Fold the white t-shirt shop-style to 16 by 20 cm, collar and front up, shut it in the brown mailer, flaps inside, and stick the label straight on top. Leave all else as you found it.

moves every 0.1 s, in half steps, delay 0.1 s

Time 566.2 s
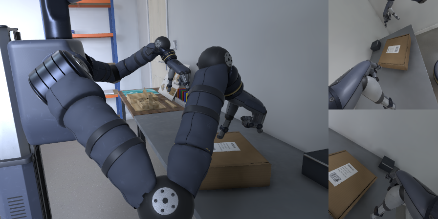C515 R550558410495598517596500528072t515487623i515606624m506543574r490540566l479539560e500564342 L514549520501600500428501569072t515512623i515394624m507456574r490460566l479461559e434534571

hold
hold
hold
hold
hold
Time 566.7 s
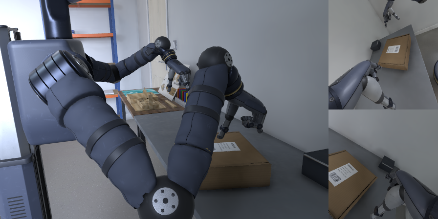C515 R550558410495598517596500528072t515487623i515606624m506543574r490540566l479539560e500564342 L514549520501600500428501570072t515512623i515394624m507456574r490460566l479461559e435534571

hold
hold
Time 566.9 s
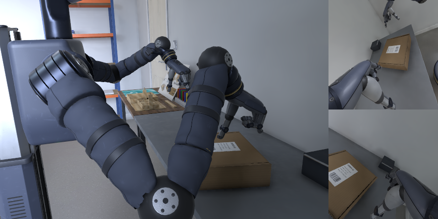C515 R550558410495598517596500528072t515487623i515606624m506543574r490540566l479539560e500564342 L514549520501600500428501570072t515512623i515394624m507456574r490460566l479461559e435534571

hold
hold
hold
hold
hold
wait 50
done
